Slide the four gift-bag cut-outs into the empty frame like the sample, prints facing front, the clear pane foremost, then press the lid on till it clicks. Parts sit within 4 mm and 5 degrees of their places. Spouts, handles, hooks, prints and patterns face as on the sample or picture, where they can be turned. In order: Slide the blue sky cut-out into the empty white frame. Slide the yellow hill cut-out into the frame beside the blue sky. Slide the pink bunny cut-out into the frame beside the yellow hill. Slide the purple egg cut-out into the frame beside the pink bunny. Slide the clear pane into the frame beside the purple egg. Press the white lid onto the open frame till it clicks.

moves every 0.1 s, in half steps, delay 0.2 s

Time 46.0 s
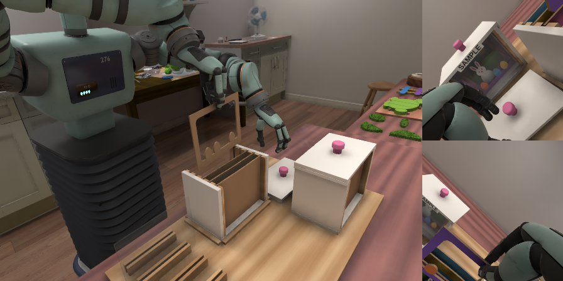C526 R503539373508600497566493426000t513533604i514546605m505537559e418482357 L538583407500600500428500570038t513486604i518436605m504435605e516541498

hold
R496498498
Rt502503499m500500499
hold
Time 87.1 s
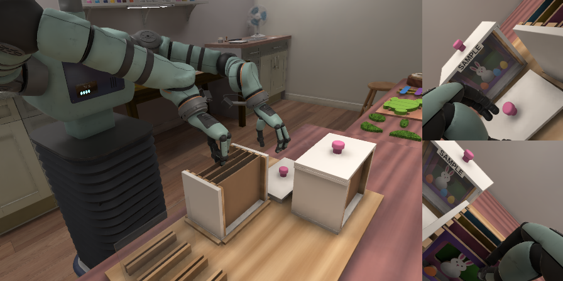C526 R503572373506600494566492425000t512530605i514543606m505537559e427496359 L538583407500600500428500570038t513486604i518436605m504435605e516541498

R498496499t500495499i499509499m500500502
R498484499t500497500i499506499m500500503
R496470498t500499500m500500502
R492452493t500501500i500503500
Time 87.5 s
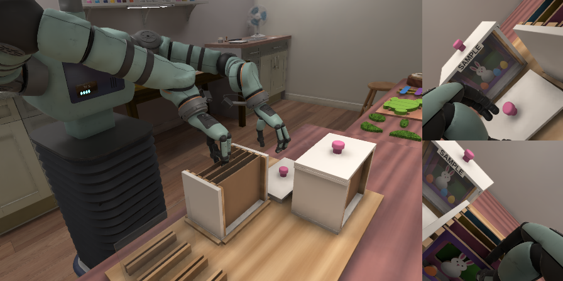C526 R503573373506600494566492425003t513527605i513548606m505537559e427497359 L538583407500600500428500570038t513486604i518436605m504435605e516541498

R485438485i500501500m500500501
R470450463502500501500
R452472437
R443488425501500503500
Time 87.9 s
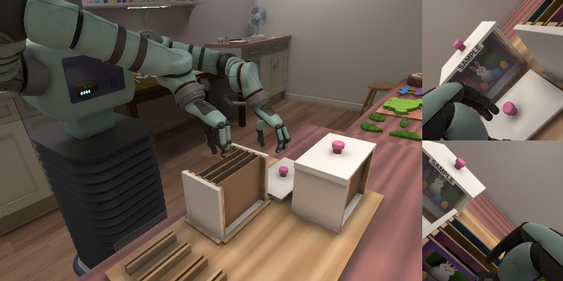C526 R502563371506600494566492425007t513526604i513553605m505537562e423491358 L539583407500600500428500570038t513486604i518436605m504435605e516541498

R440494422
R442496423501500503500
R443496425
R443498425502500501500
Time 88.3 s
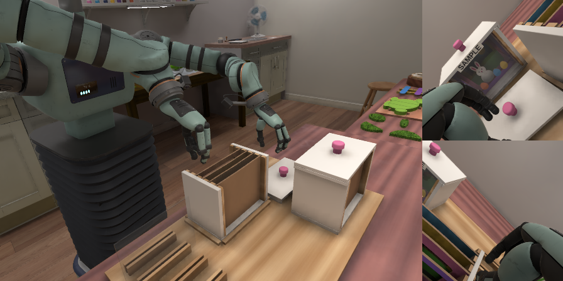C526 R491560355505600495566493425006t513526604i513553605m505537562e410488348 L538583407500600500428500570038t513486604i518436605m504435605e516541498

R443500425
R453516440501500503500
R467536459
R482538479
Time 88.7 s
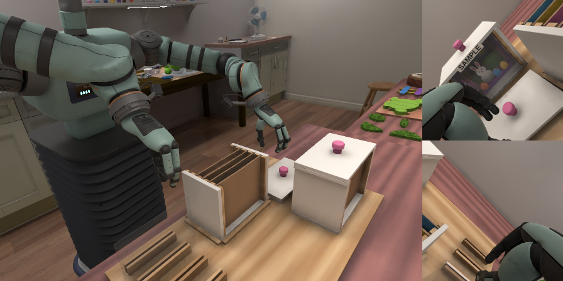C526 R479560338504600497566495425006t513526604i513553605m505537562e394489340 L538583407500600500428500570038t513486604i518436605m504435605e516541498

R494528494
R499514502
hold
hold
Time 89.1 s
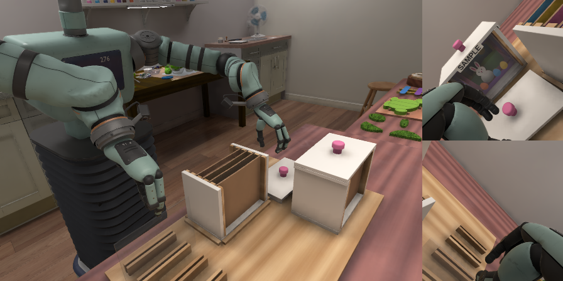C526 R475567332503600497566496425006t513526604i513553605m505537562e391493337 L538583407500600500428500570038t513486604i518436605m504435605e516541498

hold
hold
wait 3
R497510505
R498524508t500502500i500498500
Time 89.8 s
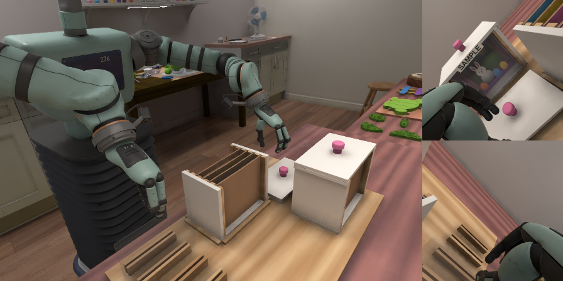C526 R475568332503600497566496425006t513526604i513553605m505537562e391493337 L538583407500600500428500570038t513486604i518436605m504435605e516541498

R497526505t500504500i500496500
R498520504t500504500i500496500
R498510504t500504500i500496500
Rt500504500i501495500
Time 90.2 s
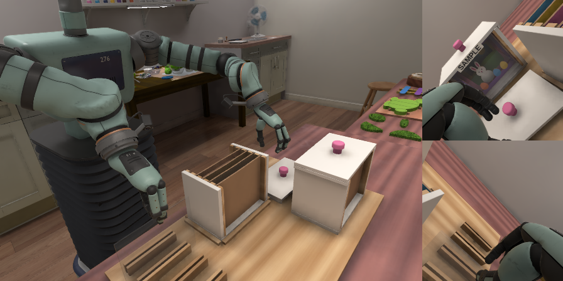C526 R475573333503600497566496425004t513528604i513551605m505537562e392496337 L538583407500600500428500570038t513486604i518436605m504435605e516541498

Rt500504500
Rt500504500i501495500
hold
Rt500503499i500496498m500500499
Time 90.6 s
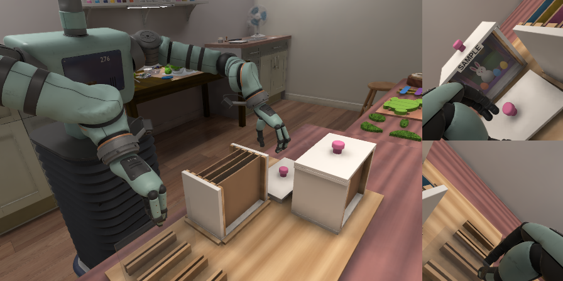C526 R475575333503600497566496425000t513532604i514546606m505537562e393497337 L538583407500600500428500570038t513486604i518436605m504435605e516541498

Ri500496498m500500497
Rt501507498i501494498
Rm500500497
R497494501m500500497
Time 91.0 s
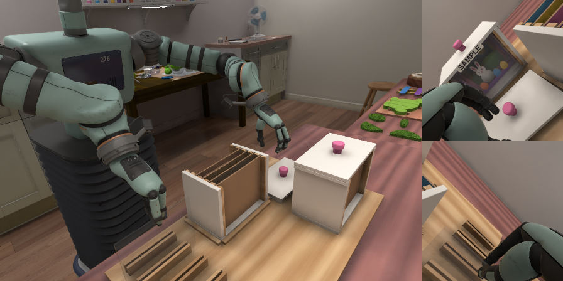C526 R475574333503600497566496425000t513533605i514545605m505537561e393497337 L538583407500600500428500570038t513486604i518436605m504435605e516541498

R497488501t500505498
R499478502
R499468502
R499452502501500498500
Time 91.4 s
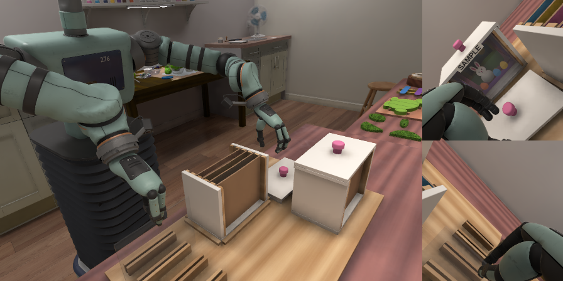C526 R475574333503600497566496425000t513534605i514545606m505537557e392496337 L538583407500600500428500570038t513486604i518436605m504435605e516541498

R497438501
R496426503
R498416504501500498500
R500412504502500496500
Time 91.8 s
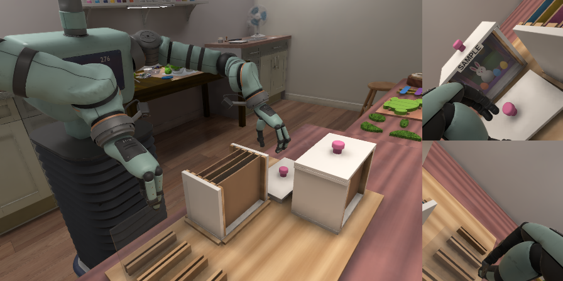C526 R475564333503600497566496425000t513533604i514545606m505537557e389492338 L538583407500600500428500570038t513486604i518436605m504435605e516541498

R501416507
R506424515503500499500
R512434525504500497500
R518448537
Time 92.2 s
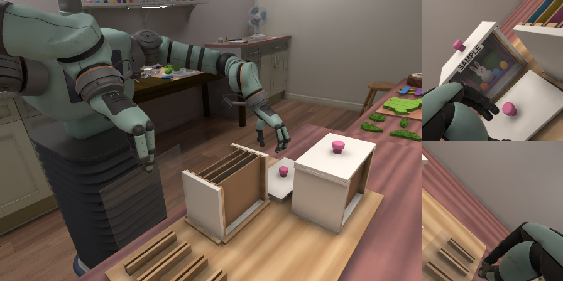C526 R475546334505600498566495425000t512533604i514545606m505537557e385484340 L538583407500600500428500570038t513486604i518436605m504435605e516541498

R525462550501500498500
R530478562502500496500
R536488572
R538496576503500499500t502506499
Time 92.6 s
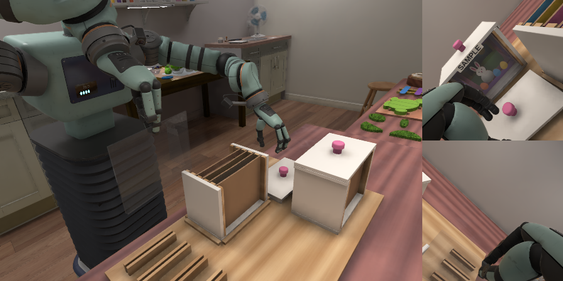C526 R479535341506600500566496425000t512533604i514545606m505537557e388479343 L538583407500600500428500570038t513486604i518436605m504435605e516541498

R540500577503500499500
R541504575501500498500
R541506570
R536508559501500498500
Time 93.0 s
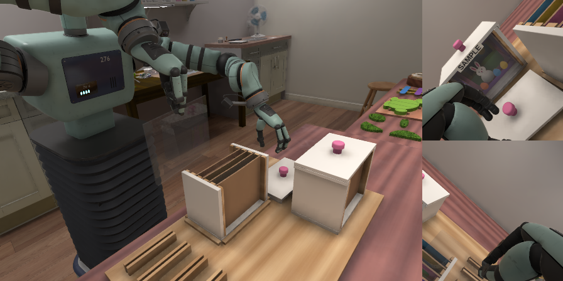C526 R488535358507600502566496425000t513533605i514545606m505537557e399477349 L538583407500600500428500570038t513486604i518436605m504435605e516541498

R531510547
R525508534
R516504525
R508502514
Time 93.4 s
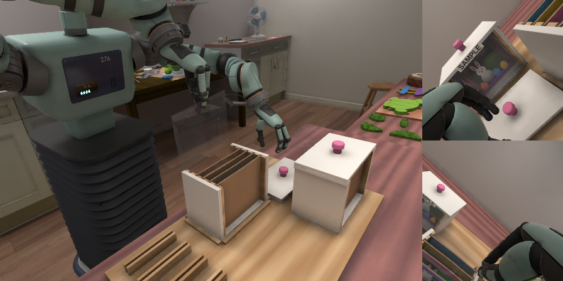C526 R496537371508600502566496425000t513534605i514545606m505537557e411477355 L538583407500600500428500570038t513486604i518436605m504435605e516541498

R503500506
R501498503
hold
hold
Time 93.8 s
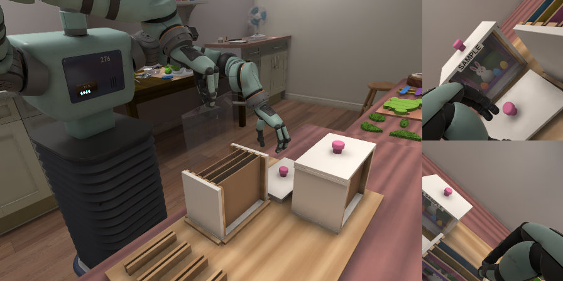C526 R499539375508600502566496425000t513533605i514545606m505537557e415478358 L538583407500600500428500570038t513486604i518436605m504435605e516541498

hold
hold
R494496499
hold
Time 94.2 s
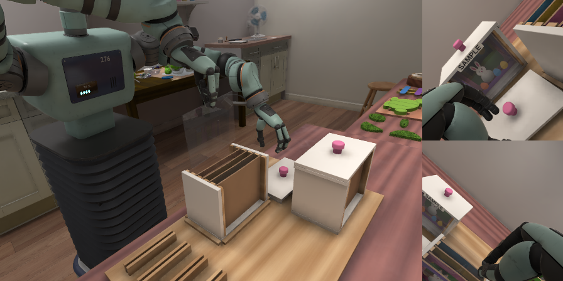C526 R500539375508600502566496425000t513533605i514545606m505537557e415478358 L538583407500600500428500570038t513486604i518436605m504435605e516541498

hold
hold
hold
hold
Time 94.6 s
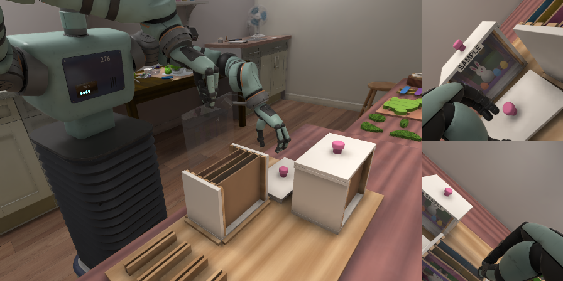C526 R499539375508600502566496425000t513533605i514545606m505537557e415478358 L538583407500600500428500570038t513486604i518436605m504435605e516541498

hold
R497500501500502500500
R497504501500504500500
R497504501500504500500
R499504502500504500500
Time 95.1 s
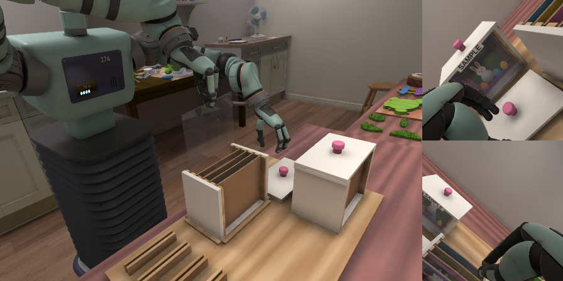C526 R499539375508600502566496425000t513533605i514545606m505537557e415478358 L538583407500600500428500570038t513486604i518436605m504435605e516541498

R499504502
R497504501
R496504500
R496506500
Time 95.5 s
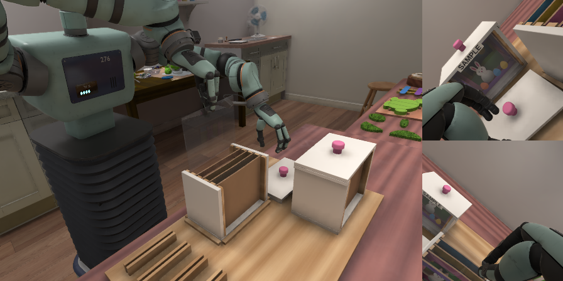C526 R500541375508600502563496423000t513533605i514545606m505537557e416479358 L538583407500600500428500570038t513486604i518436605m504435605e516541498

R496504498496500503500
R496500498494500506500
R499498502492500507500
R502500505492500507500
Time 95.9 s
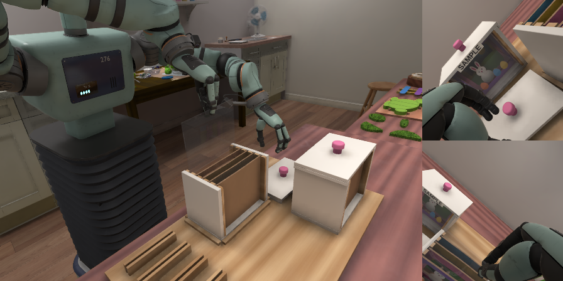C526 R499543375507600501563496423000t513533605i514545606m505537557e417479359 L538583407500600500428500570038t513486604i518436605m504435605e516541498

R502500508494500506500
R502500505
R499498502
R497496501
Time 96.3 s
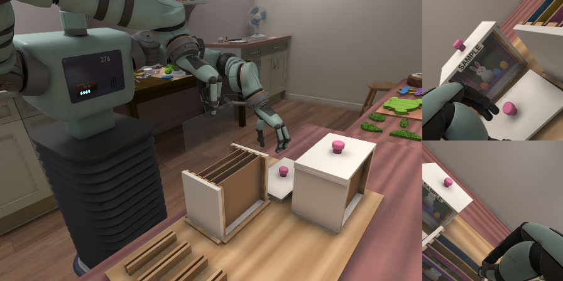C526 R500543376502600495564495423000t513533605i514545606m505537557e420478362 L538583407500600500428500570038t513486604i518436605m504435605e516541498

hold
hold
R497514501498500499500
R497534501
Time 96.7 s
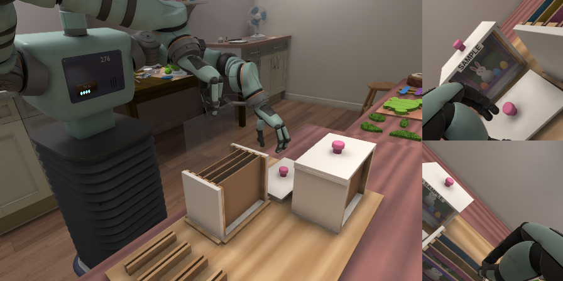C526 R500544376502600495564495423000t513533605i514545606m505537557e420479363 L538583407500600500428500570038t513486604i518436605m504435605e516541498

R496550503497500501500
R496562503
R497566501
R496568500
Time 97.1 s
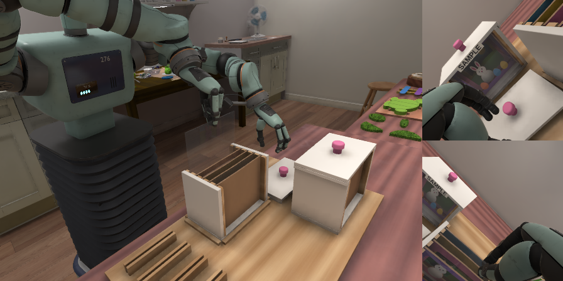C526 R500551376501600494564494423000t513534605i514545606m505537557e423482363 L538583407500600500428500570038t513486604i518436605m504435605e516541498

R496560500
R497548501t500505499i500496499
R497532501t500502500i500499500
R497520501t500499500i500501500
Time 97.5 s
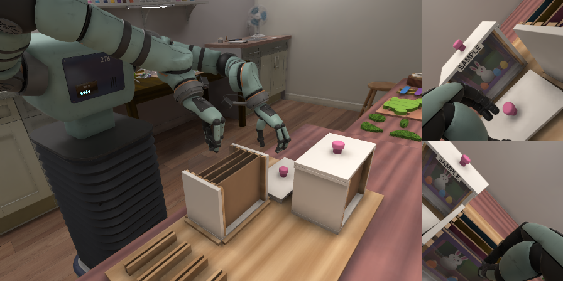C526 R500566376501600494564494423000t513533605i514545606m505537557e427490362 L538583407500600500428500570038t513486604i518436605m504435605e516541498

Rt500499500
Rt500498500i500502500
R496498498t501498500i500504500
Rt501495499i499509500m500500501
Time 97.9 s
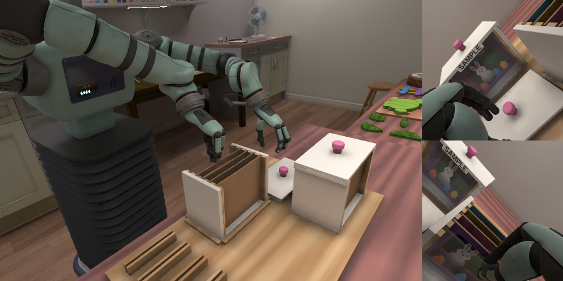C526 R500572376501600494564494423000t513532605i514545606m505537557e429493362 L538583407500600500428500570038t513486604i518436605m504435605e516541498

R497498501t500493499i498513499m500500503
Rt500495499i499507498m500500504
Rt499498500m500500502
Rm500500502
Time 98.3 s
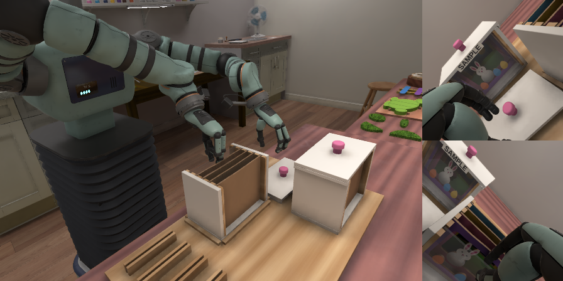C526 R500572376501600494564494423005t513527605i513552605m505537559e429493362 L538583407500600500428500570038t513486604i518436605m504435605e516541498

Rt500501500
R498488499i499501501 L503502490
R498474499m500500501 L512510477501502498500
R493454496i499501501 L518516467501504498500
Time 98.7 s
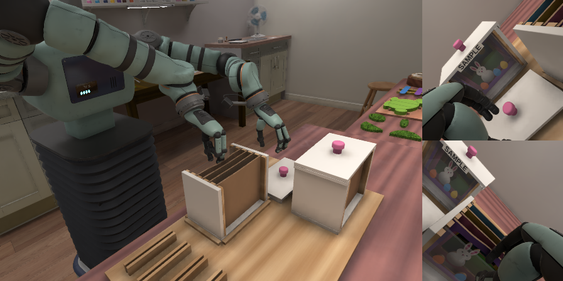C526 R500572376501600494564494423006t513526605i513552604m505537561e429493362 L539583407500600500428500570038t513486604i518436605m504435605e516541498

R489436492500498500500 L520520463498506499500
R476440473502496501500i500499500 L518524467498506499500
R455458448504496502500 L514534474t500499500i500501500
R442476432504494502500 L508534481t500495500i500505500m500504500
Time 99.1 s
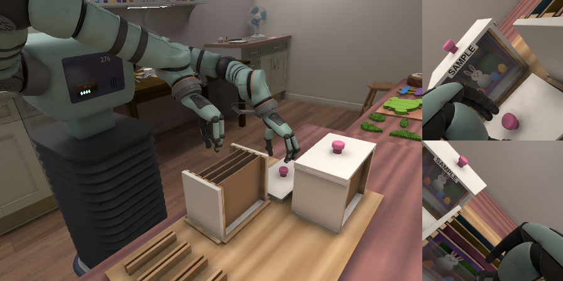C526 R499561375502600494565494424007t513526605i513554605m505537562e425487361 L543588400500600500431500572038t513486604i518436605m504435605e515543491

R436486424504494500500 L502526492
R438490425504494500500 L498514499t500495500i500505500m500504500
R439492428504494502500 L497504501t500496500i500505500m500504500
R437492427504494502500 Lt500496500i500505500m500504500
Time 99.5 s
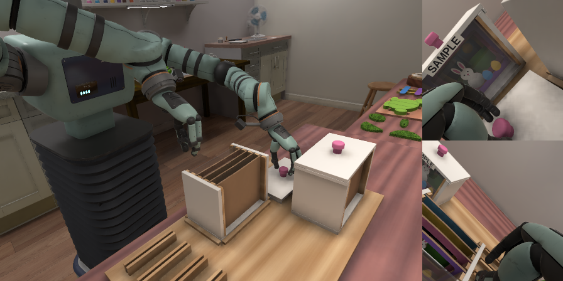C526 R487557359501600497568497427006t513526605i513553605m505537562e410484350 L546595396500600500431500573030t513482604i518440605m504439605e513547486

R437492427504494502500 Li500505500m500504500
R443492433 Lt500496500i500505500m500504500
R448492440 Lt500496500i500506500m500504500
R460494453 Lt500501500i500501500m500504500
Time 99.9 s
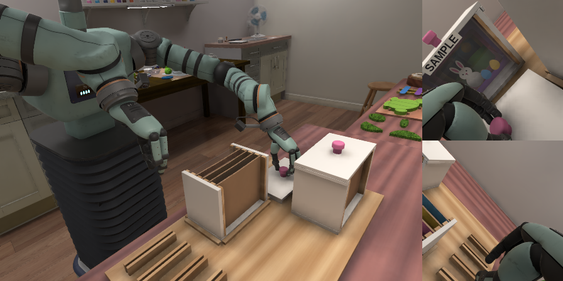C526 R474556343501600500571499430006t513526605i513553605m505537562e391485341 L546595396500600500431500573022t513479604i518445606m504443605e513547486

R473494470 Lm500504500
R487494486 Lm500504500
R495496497 Lm500505500
R499496502500498500500 Lt500495499i500504499m500500499
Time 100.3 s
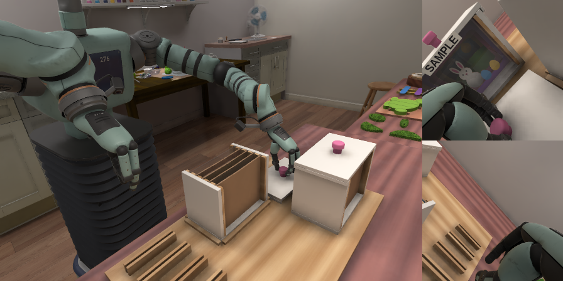C526 R466555333500600500571500430006t513526605i513553605m505537562e379486338 L545595396500600500431500573020t513480605i518446606m504447605e513547486

Lt501489498i500507498m500500499
Lt501485496i500509497m500501498
L499486502t501489498i499506498m500502499
L499468502i499507498m500503499
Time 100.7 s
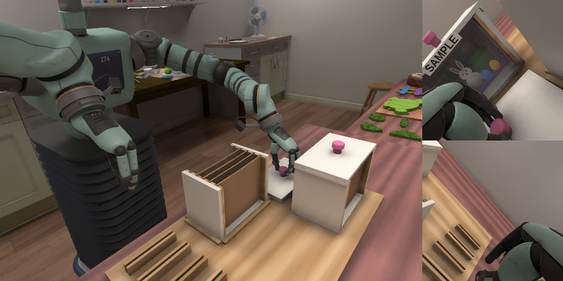C526 R466555333500600500572500431006t513526605i513553605m505537562e378486338 L546595396500600500431500573018t513478604i518448605m504448605e513547486

L498444504
L500424504
L500412504t501489497i500508497
L500406504t501488497i500509497m500504499
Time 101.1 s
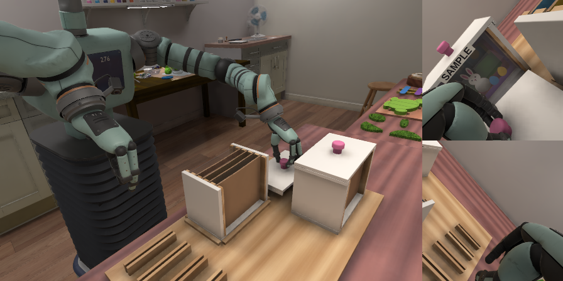C526 R466555333500600500572500431006t513526605i513553605m505537562e379486338 L546587397500600500431500573017t513478605i518448605m503448605e514544487

L501402503500498500500t501486496
L499400502i499509497
L483410493500498500500
L460426478
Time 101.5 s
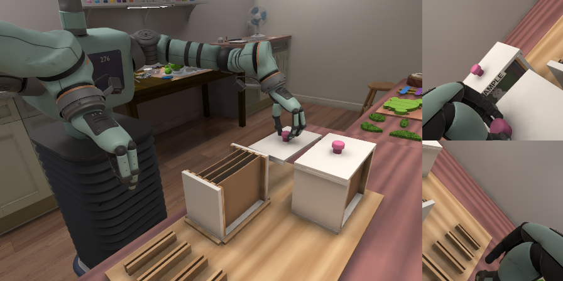C526 R466555333500600500572500431006t513526605i513553605m505537562e379486338 L546566397501600500431501572016t513477604i518448605m503448605e517535487

L438452464500498500500
R497498501 L424484456
L418500451500498500500e485492448
L418502451500498500500
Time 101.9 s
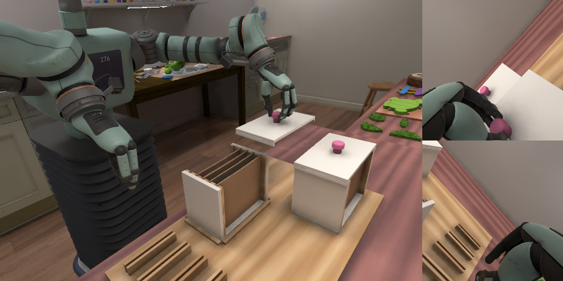C526 R466555333500600500572500431006t513526605i513553605m505537562e379486338 L538554392501600500430501571016t512477604i518448605m503448605e517527482

L419506452500498500500
L419508452
L429512455
L444520460
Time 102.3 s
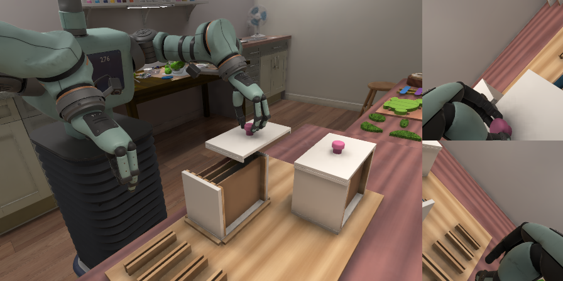C526 R466555333500600500572500431006t513526605i513553605m505537562e379486338 L518556379501600500429500570016t512477604i518448605m503448605e513525470

L460518469499500502500
L476512482
L486506492
hold
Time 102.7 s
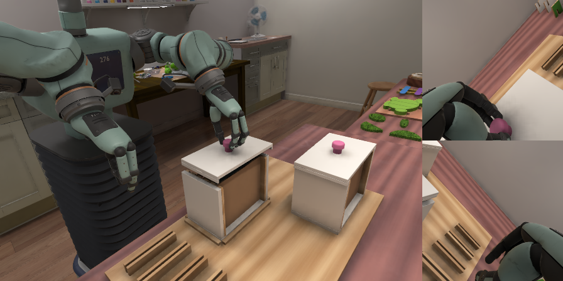C526 R466555333500600500572500431006t513526605i513553605m505537562e379486338 L507560370500600500428500570016t512477604i518448605m503448605e507527460

hold
hold
hold
hold
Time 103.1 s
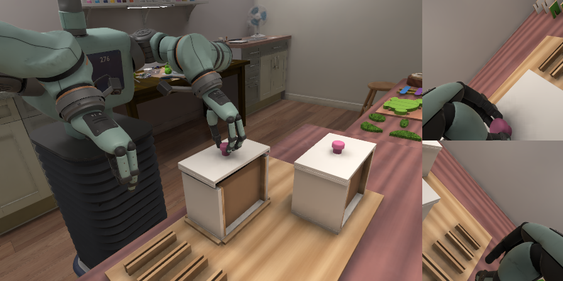C526 R466555333500600500572500431006t513526605i513553605m505537562e379486338 L506561369500600500428500570016t512477604i518448605m503448605e506527458

L500496504
hold
L500496504
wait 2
L500498504501498498500
L501500503
L499500502501498498500
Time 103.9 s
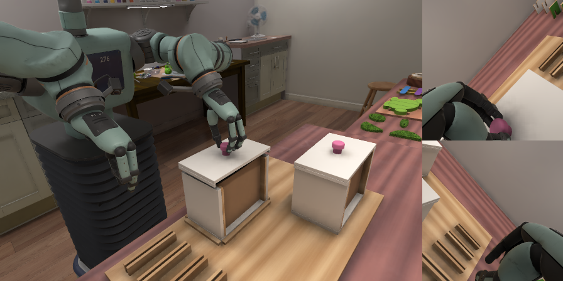C526 R466555333500600500572500431006t513526605i513553605m505537562e379486338 L506561369500600500429500570016t512477604i518448605m503448605e507527458

L498500504
L498502504
L500504504
L500506504m501505498
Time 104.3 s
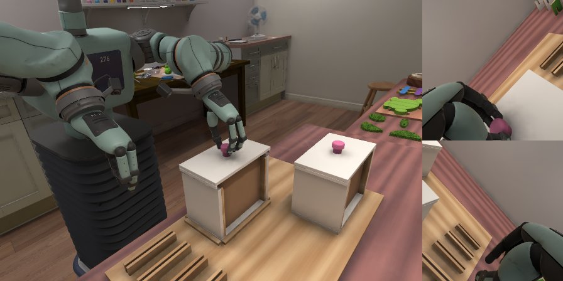C526 R466555333500600500572500431006t513526605i513553605m505537562e379486338 L507562369501600501427500569016t512477604i518448605m503448605e506527458

L501504503
L499502502
L498498504
hold
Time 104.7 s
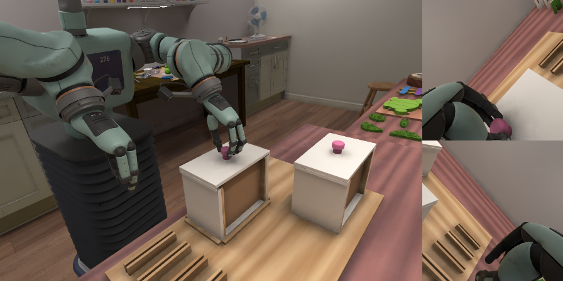C526 R466555333500600500572500431006t513526605i513553605m505537562e379486338 L507564369501600501427500569016t512477604i518448605m504448605e506529458

hold
L500498504t501490498i499507498m500504499
L500500504t500497499i500502499m500501499
L500502504t500501500i500499500m500499500
